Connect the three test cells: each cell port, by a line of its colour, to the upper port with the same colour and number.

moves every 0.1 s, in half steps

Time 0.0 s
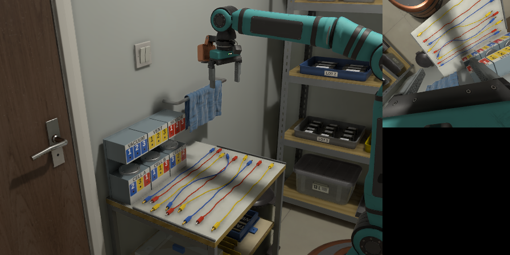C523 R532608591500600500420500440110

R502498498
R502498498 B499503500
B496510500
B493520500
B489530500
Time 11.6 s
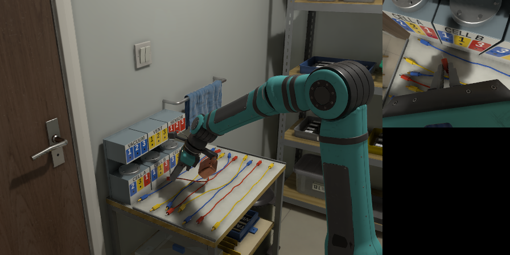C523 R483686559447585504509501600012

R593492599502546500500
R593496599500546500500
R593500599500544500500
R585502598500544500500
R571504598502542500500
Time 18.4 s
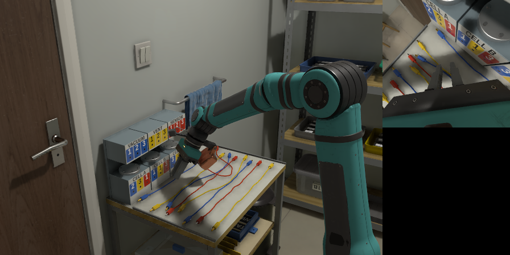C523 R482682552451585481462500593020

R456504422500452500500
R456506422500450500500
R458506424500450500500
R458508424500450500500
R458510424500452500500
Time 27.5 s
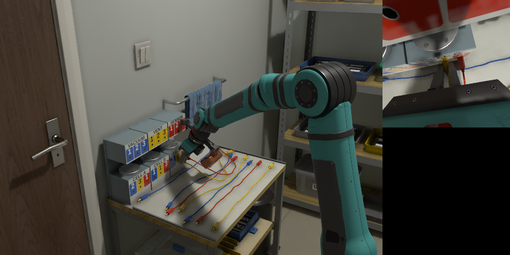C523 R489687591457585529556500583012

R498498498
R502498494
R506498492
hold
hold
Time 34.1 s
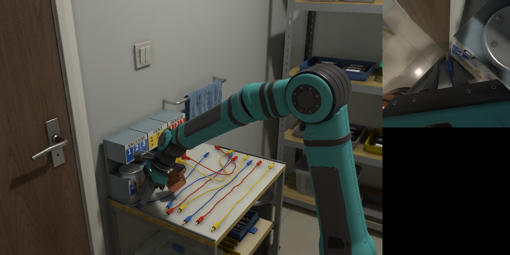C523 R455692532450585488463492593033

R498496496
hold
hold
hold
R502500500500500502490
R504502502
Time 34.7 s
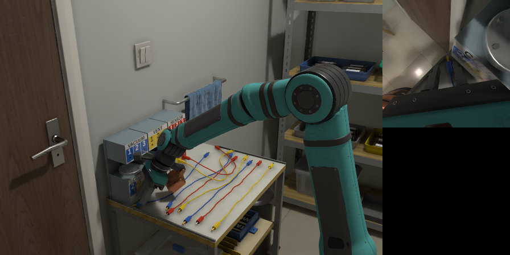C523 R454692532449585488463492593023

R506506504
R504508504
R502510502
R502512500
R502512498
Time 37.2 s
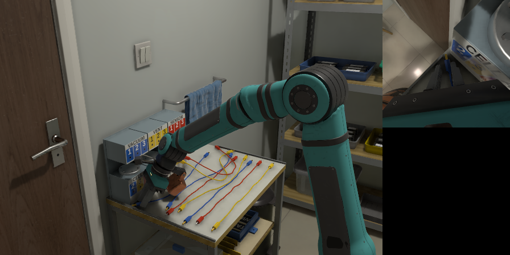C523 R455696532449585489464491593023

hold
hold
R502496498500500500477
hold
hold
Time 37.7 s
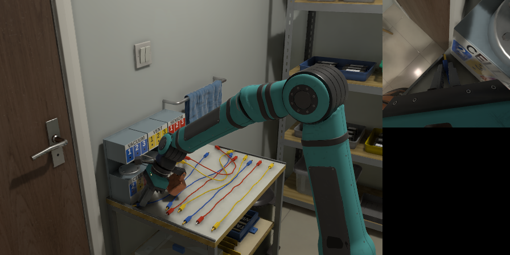C523 R455696532449585488464491593012

hold
hold
R500484500500502500500
R502468500498508500500
R510452506498516500500
R521442515498524502500
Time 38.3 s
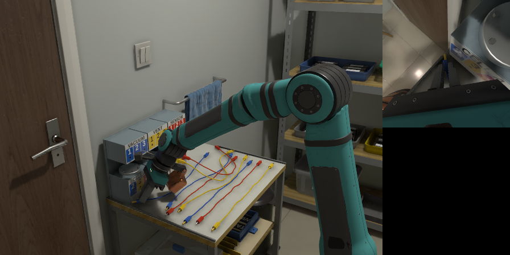C523 R455691533449585490469492595012

R544450534498532502500
R567462551496540502500
R585474564496544500500
R593480571496546500500
R592482573496546500500
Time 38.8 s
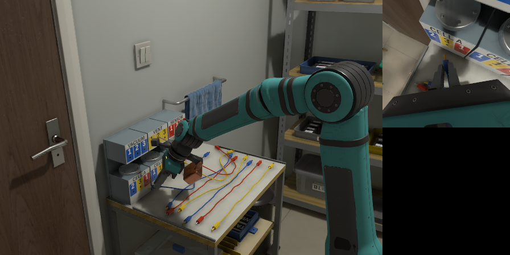C523 R469684544447585503496494600012

R592486575496548502500
R590490577496548502500
R590494581496548502500
R590498583496548502500
R588500585496548502500
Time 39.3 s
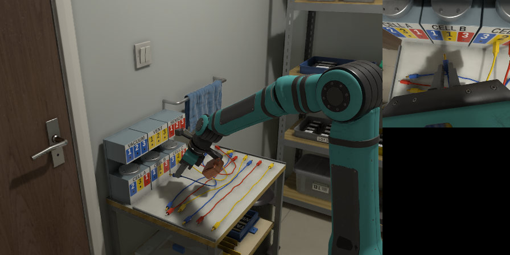C523 R488683560449584517530498595012

R578502584498548502500
R562506585498546502500
R524510573498536500500
R489512560498526500500
R472510539
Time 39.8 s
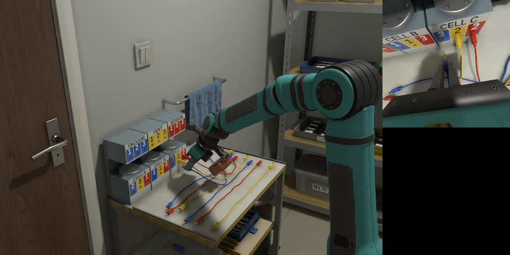C523 R495685576455585528554501584012

R475504523
hold
R494498504
hold
hold
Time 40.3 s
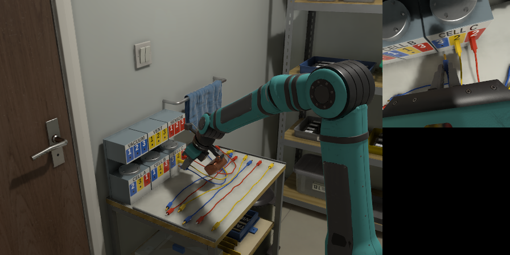C523 R492686578455584529555501583012

hold
hold
R492496504502496500500
R482496509502492500500
R475498513
R475498515
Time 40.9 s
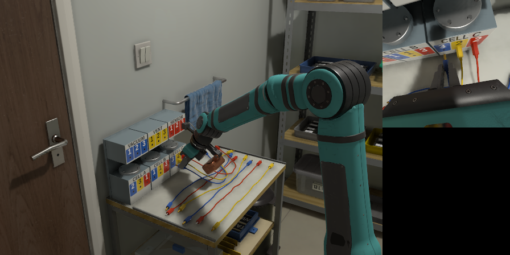C523 R489686580454584528552500585012

R479498511
R484496509
R488496507
R488496507
R488498507
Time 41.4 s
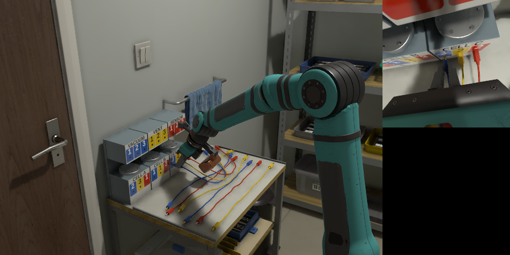C523 R487686582455585528552500585012

R488498507
hold
hold
hold
hold
hold
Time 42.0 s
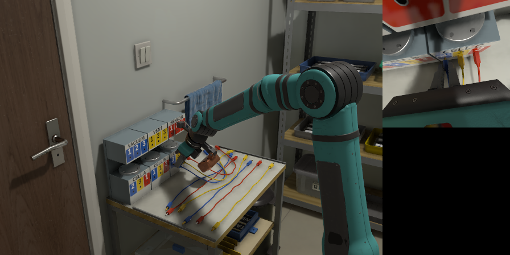C523 R486686582455585528552500585012

hold
R490498503
R486498507
R479498511
R475498515
hold
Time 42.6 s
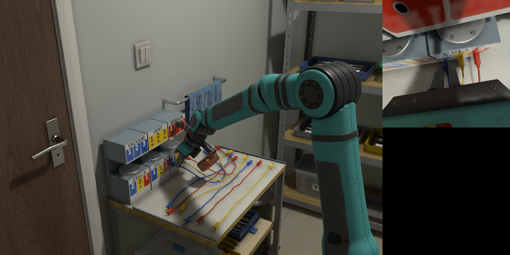C523 R485686582456586527552500585012

R477500513
hold
hold
hold
hold
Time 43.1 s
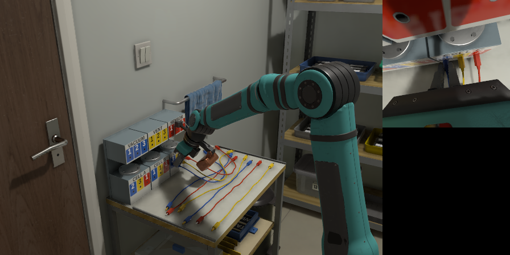C523 R485686583456586526552500585012

hold
hold
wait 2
R490500503
R496500500504498506500
R500500496
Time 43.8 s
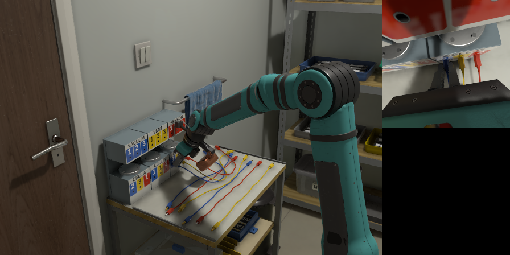C523 R484686583455585527552500585012

R504498494
hold
hold
hold
R504494494500498500510
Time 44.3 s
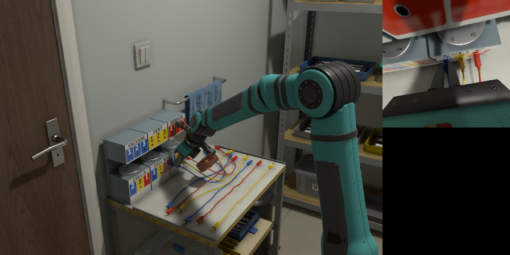C523 R484686583454584528552500585012

R504490494500498500508
R506484492
R506480494500496500500
R513480489500490500500
R521480481500482500500
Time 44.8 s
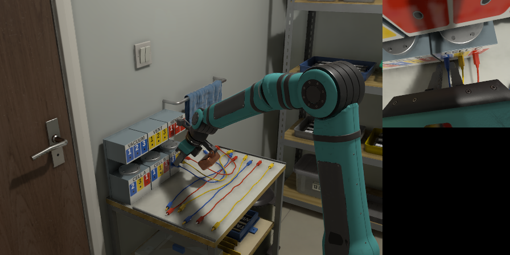C523 R486683581453584527549500587020

R531478472500470500500
R538478464500462500500
R536480456500456500500
R527484449498454500500
R511490444498452500500
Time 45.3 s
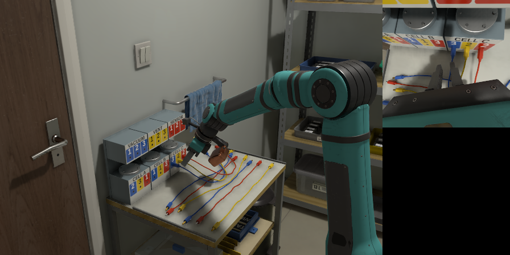C523 R492680575448584514527500596020

R497494440500452500500
R487498437500452500500
R479500433500452500500
R475500433500452498500
R473502433500452498500
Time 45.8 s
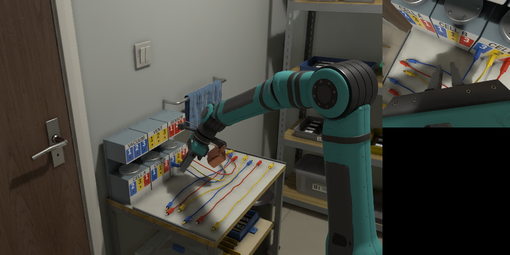C523 R489680561447585495490500599020

R473502433500452500500
R475504433500452500500
R477506435500452500500
R477508435500452500500
R477508435498452500500
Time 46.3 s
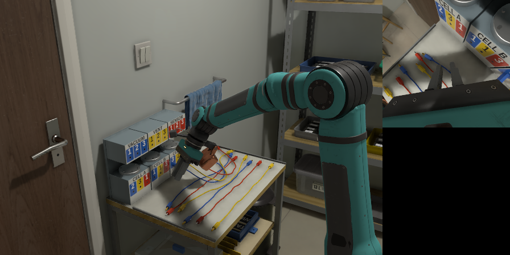C523 R484681549452585479460499592020

R477510435498452500500
R477510435500452498500
R479512437500452498500
R479514437500452500500
R481518441500452500500
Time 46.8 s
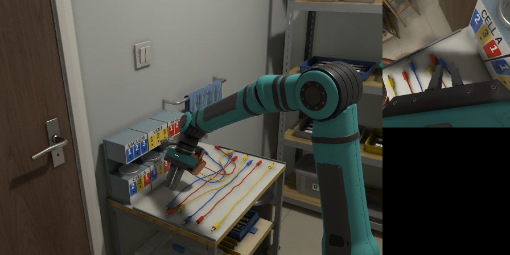C523 R479684535463585463429500571020

R486532453500460500500
R494546470500468500500
R499544484500480500500
R500530494
hold
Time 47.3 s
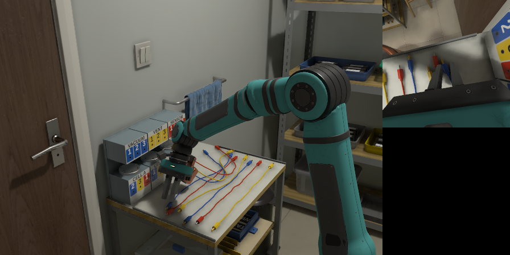C523 R478691530471585457418500557020

R502504498
hold
hold
R500500500
hold
hold
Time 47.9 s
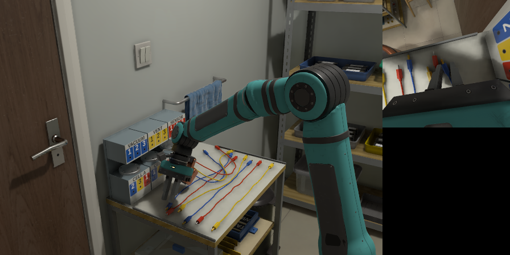C523 R478692530471585457418500557020

hold
R500500498
R500502498
R500506498
R500508498
R500508498
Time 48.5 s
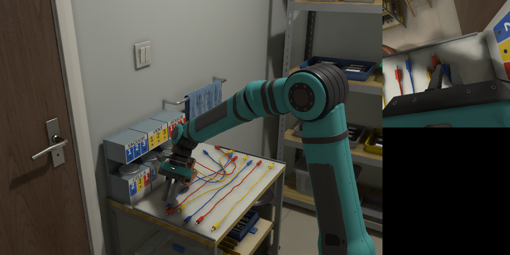C523 R478693530471585457418500557020

R500506498
R496502502
R490500503
R484498505
R484498505
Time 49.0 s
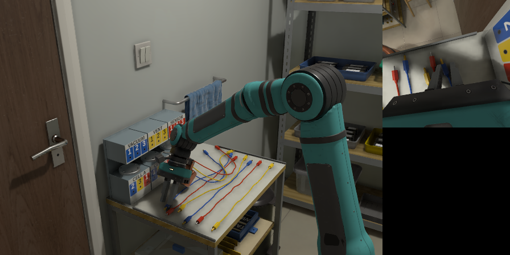C523 R476694530471585457418500557020

R488490503
R496484500
R504478492
R513478481
R522484467
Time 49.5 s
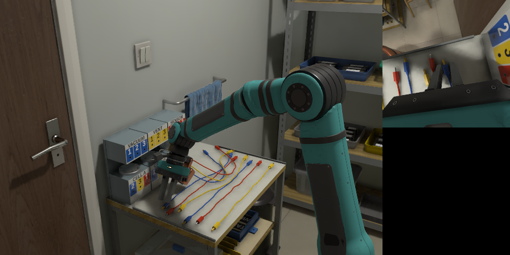C523 R475692530471586457418500557020

R526490457
R528496455
R524498459
R517502473
R509504484
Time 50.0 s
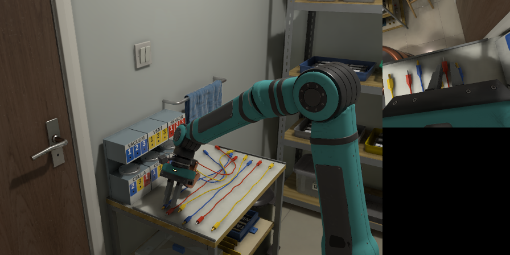C523 R480691522471585457418500557020

R504504494
hold
R502502498
hold
hold
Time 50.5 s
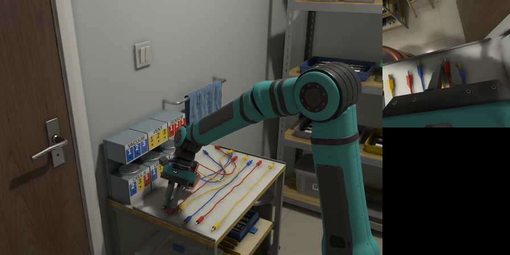C523 R480692521471585457418500557020

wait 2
R502500500
R502502502
R502506502500502500500
R500508500
R500512498
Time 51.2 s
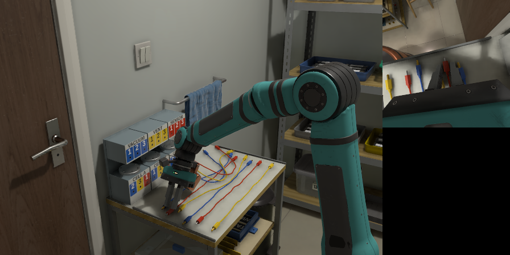C523 R480694521470585457418500557020

R500512498
R502514498
R502512500
hold
hold
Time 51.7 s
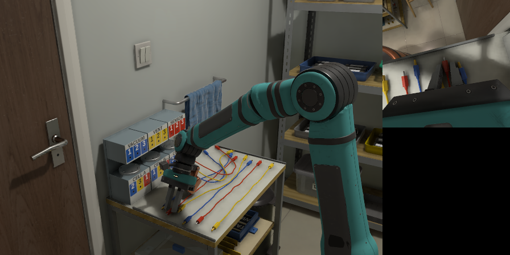C523 R480696521470585457418500557020

hold
hold
R500498498500500500480
hold
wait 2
R500490500500504500500
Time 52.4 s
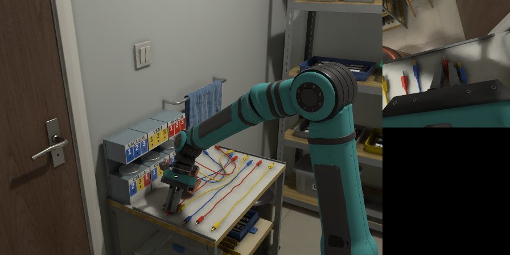C523 R480697521470585457418500557012

R500476500500512500500
R500460504500524502500
R501450510500534502500
R505450520500542502500
R508460532500546500500
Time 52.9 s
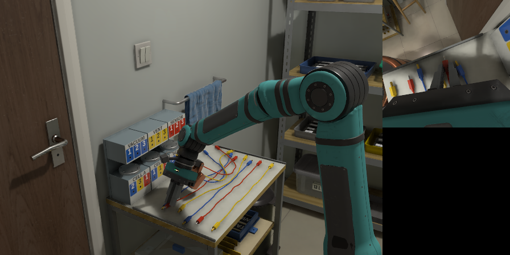C523 R480691522464585462427500568012

R512472543500548500500
R516480549500550500500
R517484553500550502500
R517486553500550502500
R517486555500548502500
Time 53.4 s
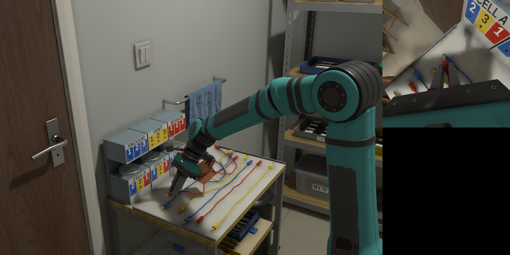C523 R483686531453585476454500589012

R517490555500548500500
R519490557500548500500
R519492557502550500500
R519492555502550500500
R519494555502550502500
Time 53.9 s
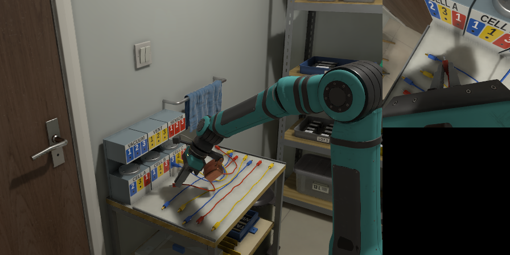C523 R486684544447585495490500600012

R521496555500548502500
R521498557500548502500
R521500557500550500500
R521500555502550500500
R517502555502550500500
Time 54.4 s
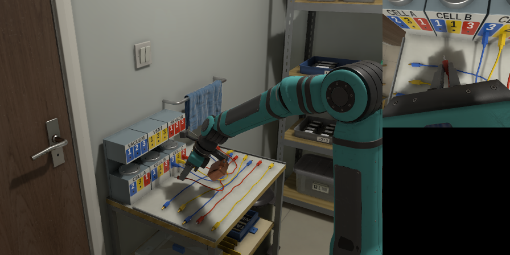C523 R490684556448584513525500597012

R509502557502548500500
R493506558500546500500
R473508555500540500500
R464508542502530502500
R471506527
